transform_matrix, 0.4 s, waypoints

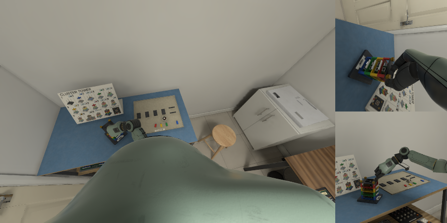R 515 299 157, 67 26 -69, -36 93 1, 7, tips 19 37 149, 22 71 150, 8 54 76, -14 52 68. Base. Camera 97 -14 941, 52 -11 -85, -20 -98 0
matrix: -0.651 -0.358 0.670 0.515 -0.241 0.934 0.264 0.299 -0.720 0.010 -0.694 0.157; gripper: 0.007; thumb: 0.019 0.037 0.149; index: 0.022 0.071 0.150; middle: 0.008 0.054 0.076; ring: -0.014 0.052 0.068
base: 0.000 0.000 0.000

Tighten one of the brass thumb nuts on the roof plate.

matrix: -0.652 -0.354 0.671 0.515 -0.240 0.935 0.260 0.299 -0.720 0.009 -0.694 0.155; gripper: 0.015; thumb: 0.020 0.034 0.148; index: 0.021 0.081 0.149; middle: 0.008 0.053 0.083; ring: -0.014 0.049 0.076
